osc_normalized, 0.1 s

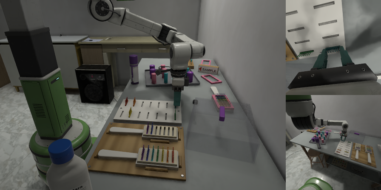R 713 -192 889, 0 0 -100, 0 100 0, 42. Base. Camera 690 -987 1314, -15 88 -45, 99 15 -3

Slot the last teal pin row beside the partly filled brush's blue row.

[-0.010, -0.023, 0.085, 0.000, 0.000, 0.000, 0.20, 0.000, 0.000, 0.000]
